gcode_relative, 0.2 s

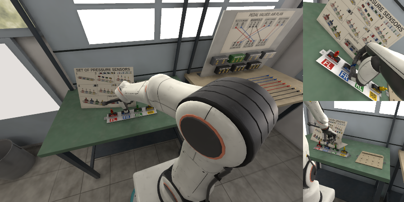R 559 159 915, 0 1 -100, 100 5 0, 0, tips 25 52 154, 27 81 156, 9 64 89, -14 61 79, -31 60 72. Base. Camera 19 132 1492, 68 -21 -70, -30 -95 0

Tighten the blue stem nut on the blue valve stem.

G91 G1 X-0.3 Y0.0 Z-0.3 A0.0 B0.0 C-6.9 S0.0
